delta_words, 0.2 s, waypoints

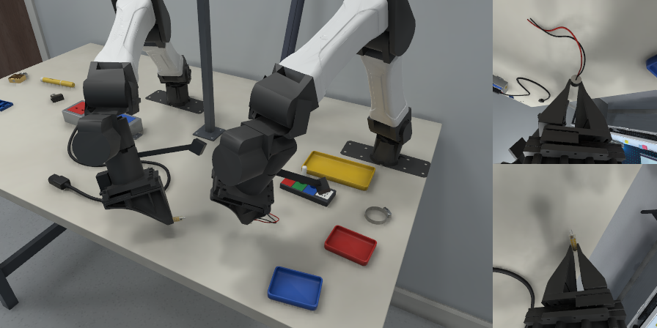R -138 509 534, 24 91 -34, 21 -39 -90, 9. L 4 497 526, -44 88 19, 0 21 -98, 16. Camera 550, 0 59 81, 100 0 0

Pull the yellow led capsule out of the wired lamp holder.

R left 18 down 8 away 17 tipaway 6 cw 4 tipleft 1 close 5 L left 3 down 6 near 1 tipnear 7 cw 11 tipleft 2 close 3
